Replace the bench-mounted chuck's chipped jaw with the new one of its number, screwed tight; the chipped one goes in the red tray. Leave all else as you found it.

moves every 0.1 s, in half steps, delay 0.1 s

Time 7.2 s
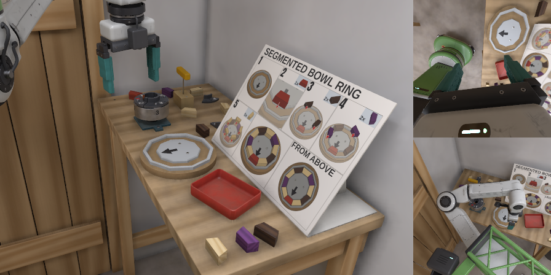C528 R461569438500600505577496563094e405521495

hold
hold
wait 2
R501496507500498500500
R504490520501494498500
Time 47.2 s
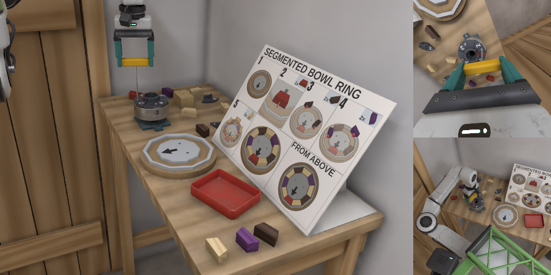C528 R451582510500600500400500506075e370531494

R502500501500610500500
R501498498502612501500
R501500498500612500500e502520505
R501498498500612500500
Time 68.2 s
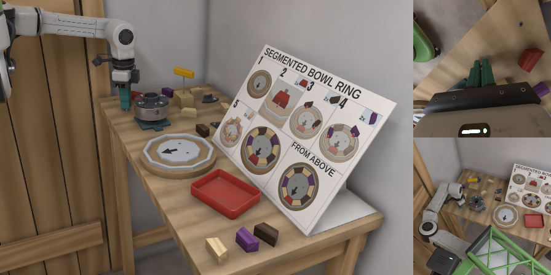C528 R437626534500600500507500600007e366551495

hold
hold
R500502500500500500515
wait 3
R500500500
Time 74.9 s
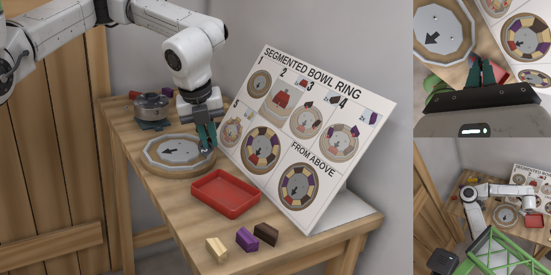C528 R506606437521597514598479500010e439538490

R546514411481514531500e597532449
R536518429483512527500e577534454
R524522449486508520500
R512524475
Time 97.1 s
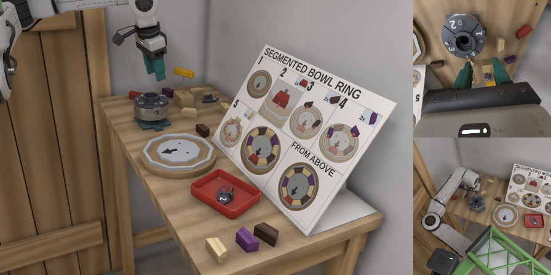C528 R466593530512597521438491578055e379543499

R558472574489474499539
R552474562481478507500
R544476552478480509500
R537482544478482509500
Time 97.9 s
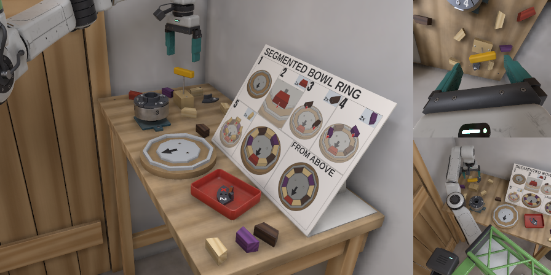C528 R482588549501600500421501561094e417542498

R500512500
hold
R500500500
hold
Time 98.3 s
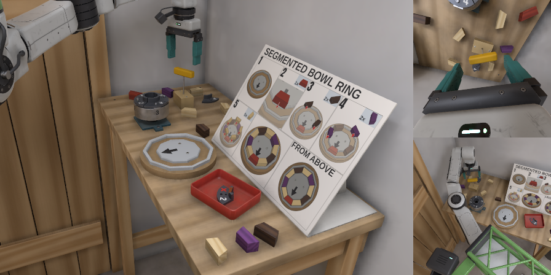C528 R482590549500600500421500561094e418542498

hold
R499514502497500501500
R500528504495500502500
R501544503495500502500
R502550501496500500500
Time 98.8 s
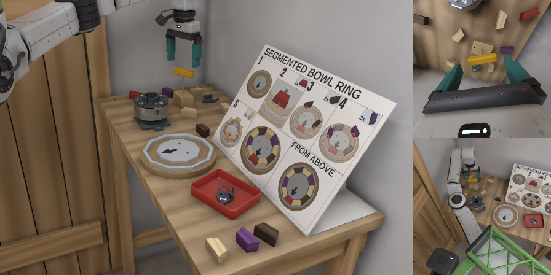C528 R482594549499600498420501561094e420546498

R499542502
R500528500
R501514498
R501506498
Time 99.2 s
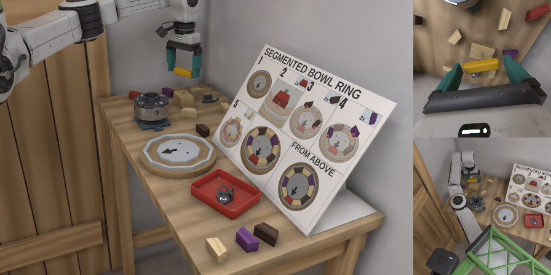C528 R482602550500600496421502561094e420550498

hold
hold
R500500500500500500460
R500500500500500500460
R500500500500500500460
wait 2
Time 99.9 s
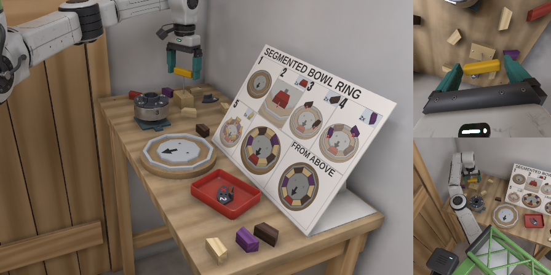C528 R482602550500600496421502561094e420550498

R500498500500500500460
R500498500500500500460
R500498500500500500490
R500498500500500500490
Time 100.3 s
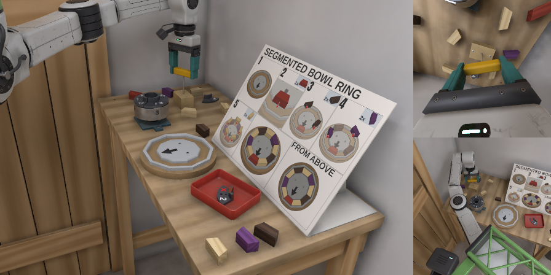C528 R482602550500600496421502561075e420550498

R500498500500500500490
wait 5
R500486500
R500470500
R498446499500496500500
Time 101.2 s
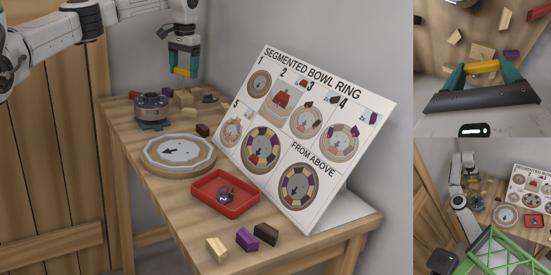C528 R482600550500600496421502561075e420548498

R494430493500490500500e493456497
R479436475500468500500
R464454454502444501500
R454466443500430500500
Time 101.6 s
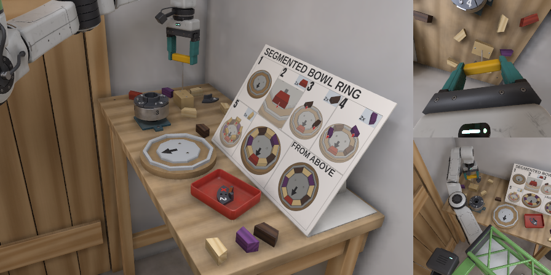C528 R480589547500600497414502551075e417542498

R454470438500426500500
R452470438500426500500e416486500
R452470438499426502500e421480494
R450470437499426502500e431476492
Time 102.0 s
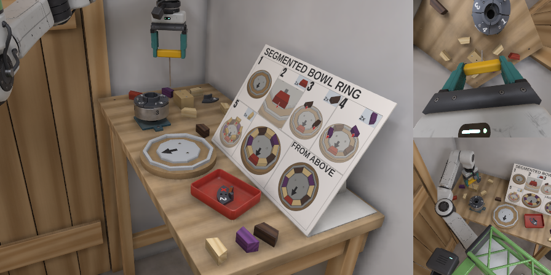C528 R471582535501600499400501502075e397539500

R452470438499424502500
R452470438500424500500
R452470438500426500500
R453474440499428502500e444476482
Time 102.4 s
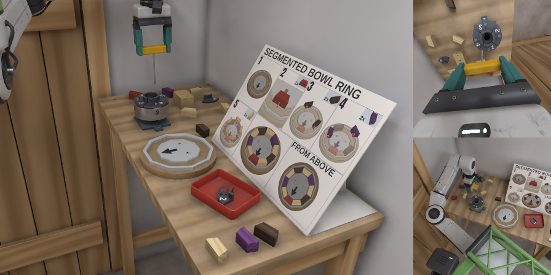C528 R459575521501600500418501443075e379534497

R459482445499434502500e451476481
R470500460499452502500e464490487
R482518476498472499500e474508494
R492524489498488499500e489510499
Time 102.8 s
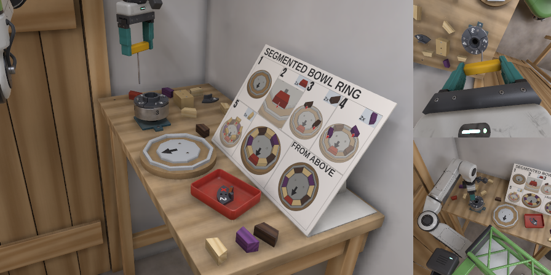C528 R451574511500600501447500415075e371532495

R497520496500496500500
R500512500
R500506500
hold
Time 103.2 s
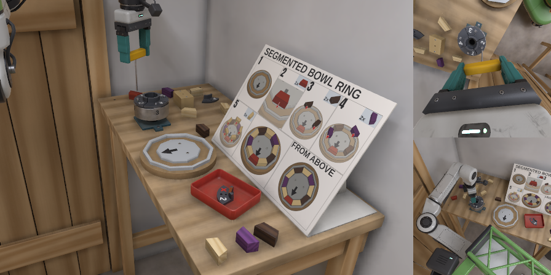C528 R450577510500600500450500413075e371533495

hold
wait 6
R501506498500498500500
R501514498500496500500
R501516498500496500500
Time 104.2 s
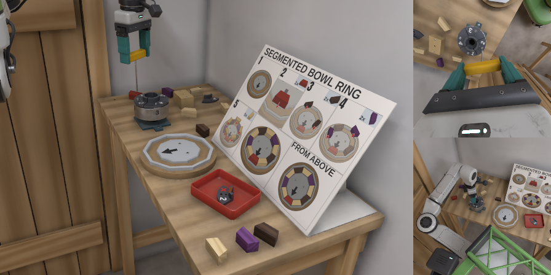C528 R451579510500600500451500413075e370534495

R500514500500496500500
R500508500
R500504500
R501508498
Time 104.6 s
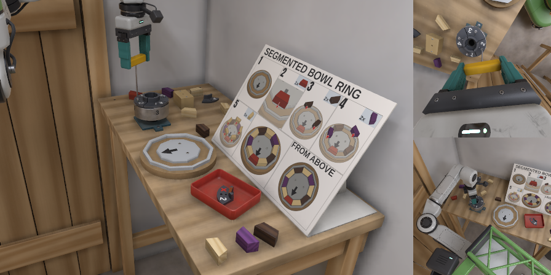C528 R451581510500600500453500412075e370535495

R500512500
R500508500
R500504500
R500504500
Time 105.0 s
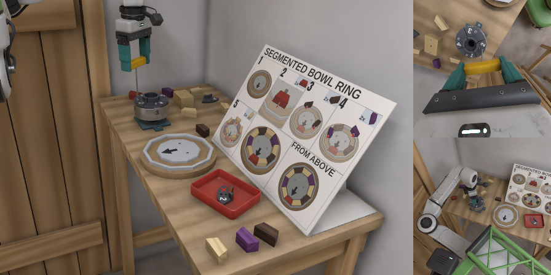C528 R451583510500600500453500412075e370536495

R500504500
hold
hold
R500500500500542500500
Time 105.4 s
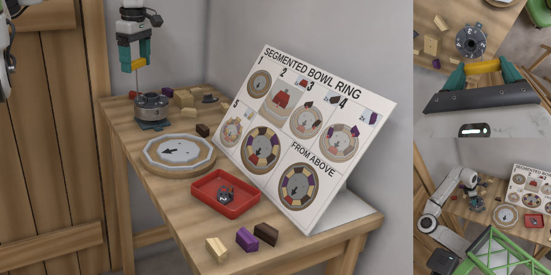C528 R451584510500600500453500412075e370537495

R500500500500586500500e499510502
R500500500500606500500
R500500500500606500500
R500500500502606501500e501514503
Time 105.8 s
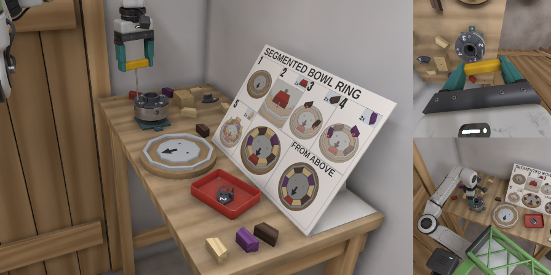C528 R451584510500600500416500445075e370539496

R500500500502606501500
R500500500500606500500e501490498
R500500500500606500500e495480496
R500500500500606500500
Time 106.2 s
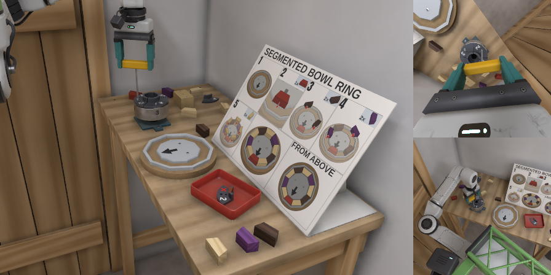C528 R451584510500600500402500520075e371540496

R500500500502606501500e504504502
R500500500500606500500
R500500500500606500500
R500500500500606500500e499488497
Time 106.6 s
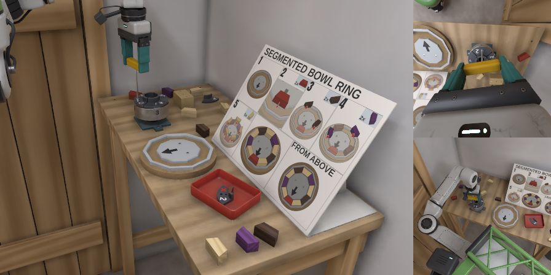C528 R451584510500600500445500584075e371541496

R500500500500606500500e495480496
R500500500500606500500
R500500500502606501500e505508503
R500500500500606500500
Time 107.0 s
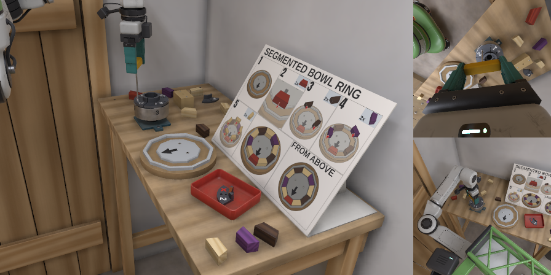C528 R451584510500600500530500595075e371540496

R500500500500606500500e499512502
R500500500500606500500e497482496
R500500500500606500500e497480496
R500500500500606500500
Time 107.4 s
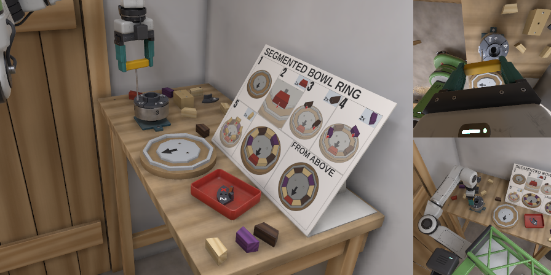C528 R451584510500600500588500547075e370539496

R500500500502606501500e505510503
R501500498502606501500
R500500500500606500500e499512502
R500500500500606500500
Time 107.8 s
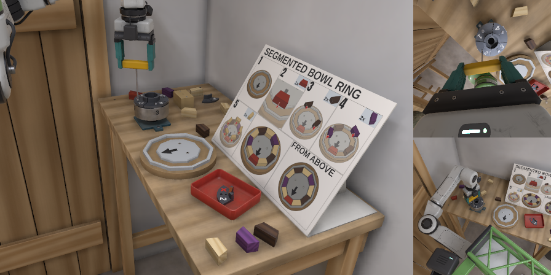C528 R451584510500600500596500470075e371542497

R500500500500600500500e502504501
R500492500500564500500
R498486499500516500500e494474495
R498486499500458500500e497456492
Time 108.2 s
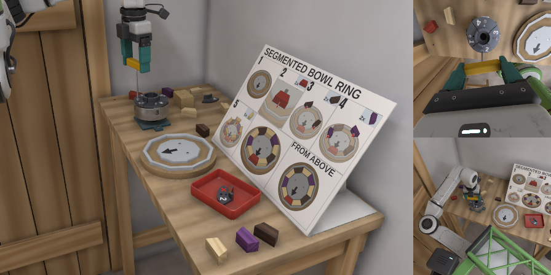C528 R451583510500600500564500424075e371541496

R501494498500412500500e497462492
R502500501500392500500
R500498500500388500500e495486496
R500500500500388500500
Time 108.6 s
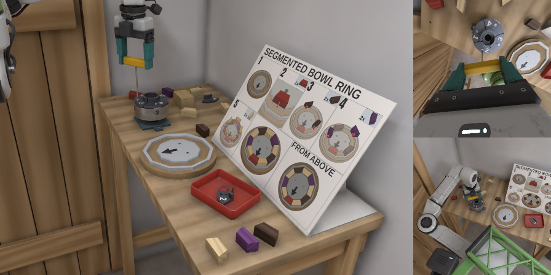C528 R451582510500600500597500476075e370535495

R498500499500390500500e496478494
R500498500500390500500
R500498500500388500500e499476493
R500500500500388500500e499490497
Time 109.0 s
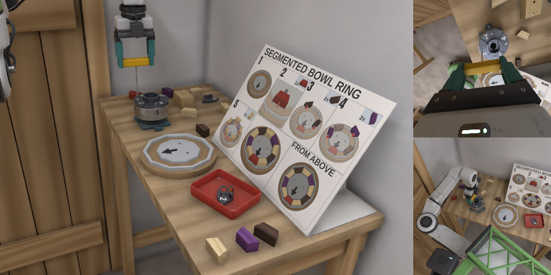C528 R451582510500600500584500555075e370531494

R498498499500388500500
R498500499500388500500e500484496
R500500500500388500500
R501498498500388500500e502474492
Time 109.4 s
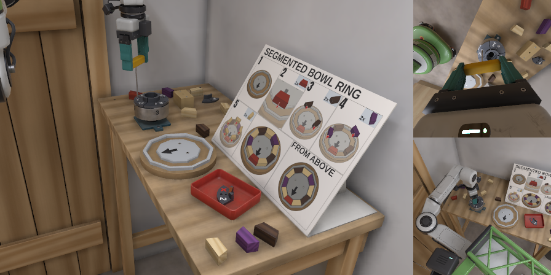C528 R450582510500600500516500599075e370528493

R500498500500388500500
R501498498500388500500
R500500500500390500500e500500500
R500500500500390500500
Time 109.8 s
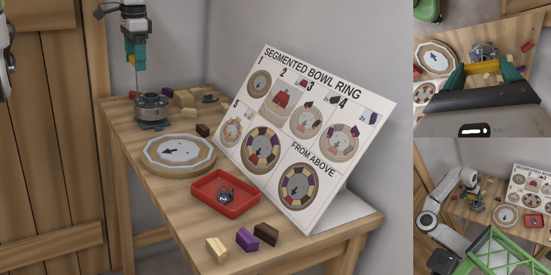C528 R451582510500600500438500579075e370524492

R501498498500388500500e500500500
R501498498500388500500
R500498500500388500500
R500498500500388500500e496510503
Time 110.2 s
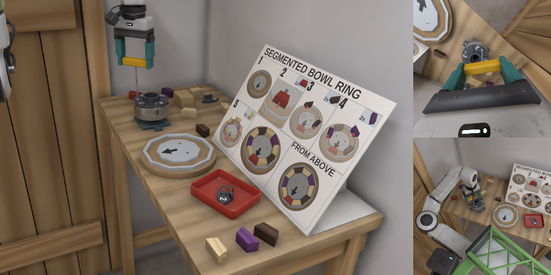C528 R451582510499600500400499508075e370523492

R501500498501388498500
R501502498501388498500
R500498500500388500500
R500498500498388499500e502502501
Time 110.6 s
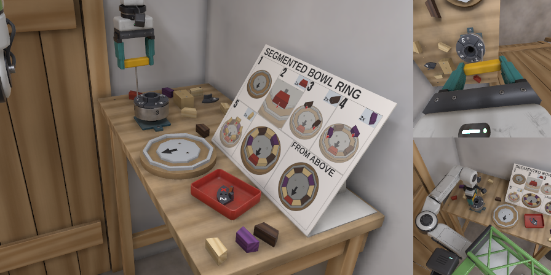C528 R451582510500600500427500432075e370523491

R500500500500396500500e500512504
R500504500500434500500
R501506498500476500500
hold
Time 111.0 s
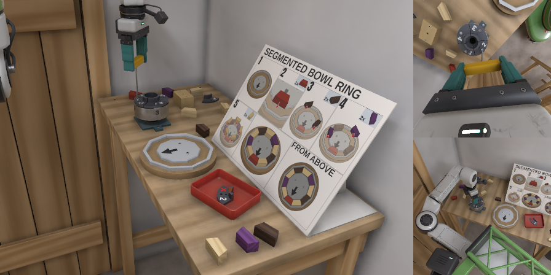C528 R451583510500600500478500402075e370525492

R500504500
R500504500500500500500
R500504500
hold
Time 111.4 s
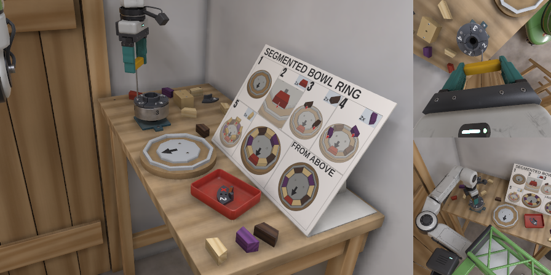C528 R451584510500600500478500402075e370525492

hold
R500500500500546500500
R500500500500592500500
R498500499500610500500e499524506
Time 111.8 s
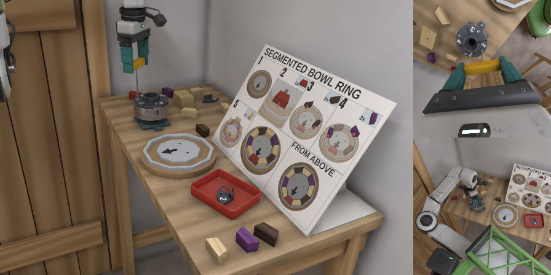C528 R451584510500600500448500415075e370528493

R498500499500610500500
R498500499500612500500e497522505
R500500500500612500500
R500500500500612500500e502518505
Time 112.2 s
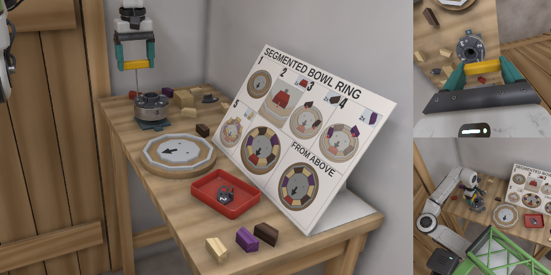C528 R451584510500600500402500480075e370533494

R500500500500612500500
R500500500502612501500e500518504
R500500500502612501500
R500500500500612500500e503514504
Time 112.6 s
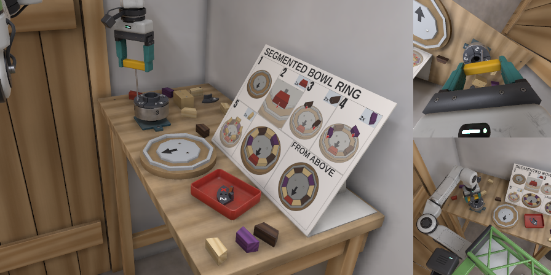C528 R451584510500600500419500559075e370537495

R499500502500612500500
R500500500500610500500e503514504
R502500501502610501500
R502500501502612501500e501512503
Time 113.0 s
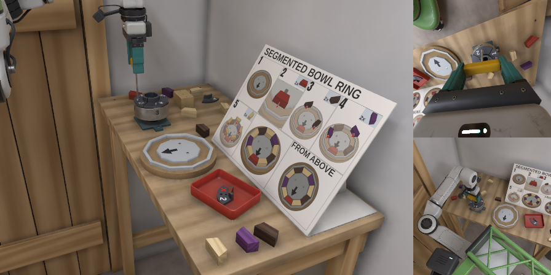C528 R451584510500600500488500599075e371540496

R500500500500612500500
R500500500500612500500e499488497
R500500500500612500500e495480496
R500500500500612500500
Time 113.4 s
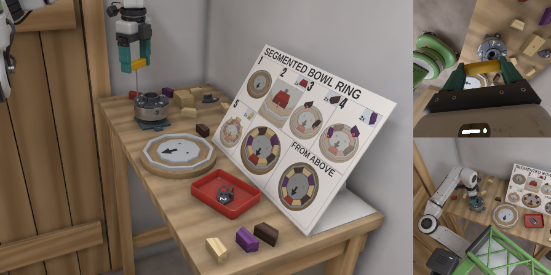C528 R451584510500600500565500576075e371540496

R500500500500612500500e499512502
R501500498500612500500
R501500498500612500500e500500500
R501500498500612500500e497480496
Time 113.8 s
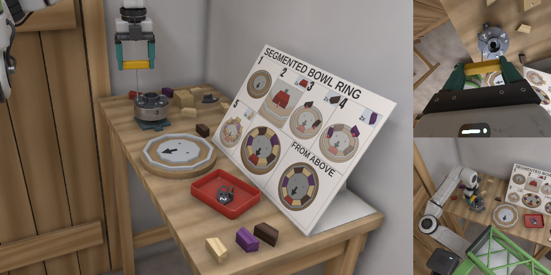C528 R451584510500600500600500503075e371541496

R500500500500612500500e493488497
R500500500500612500500
R500500500500604500500e499514502
R500492500500566500500
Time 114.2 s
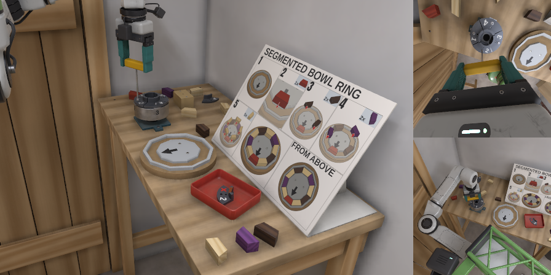C528 R451584510500600500572500430075e371541496

R498486499500518500500
R500488500500458500500
R500496500500412500500e497484496
R500500500500392500500
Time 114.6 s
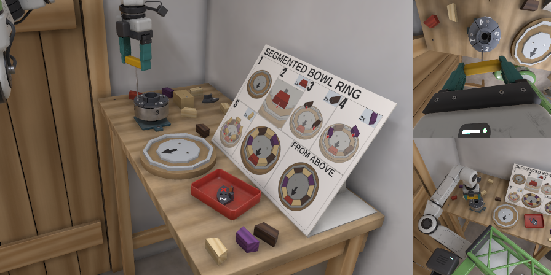C528 R451583510500600500579500439075e371540496

R500498500500388500500e495482496
R501498498500388500500
R500498500500388500500e498478495
R500500500500390500500
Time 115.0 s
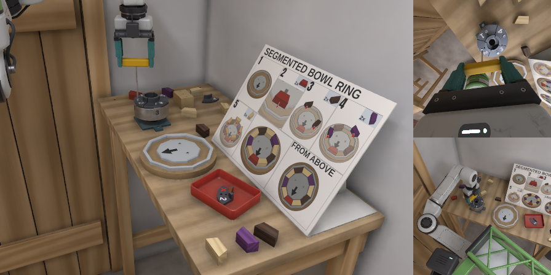C528 R451582510500600500599500517075e370537495

R500498500500388500500e498480495
R500498500500388500500
R498498499500388500500e499474493
R498500499500388500500
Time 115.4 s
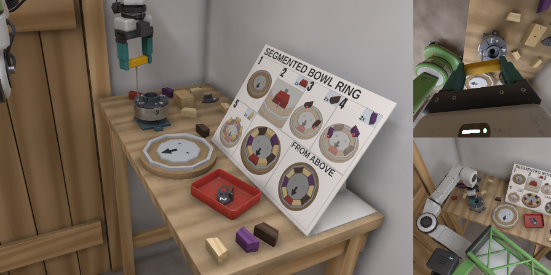C528 R451583510500600500546500589075e370531494

R500498500500388500500
R500500500498388499500
R500498500500388500500
R498498499500390500500
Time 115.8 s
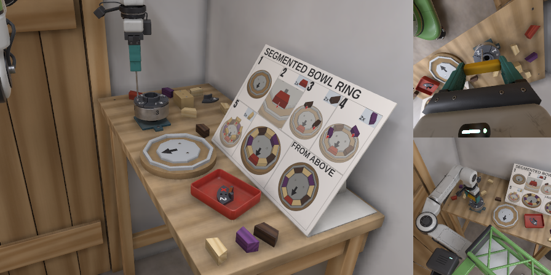C528 R451582510500600500475500597075e370529493

R499500497500390500500e502474492
R500500500500388500500
R501498498500388500500e502488496
R500500500498388499500
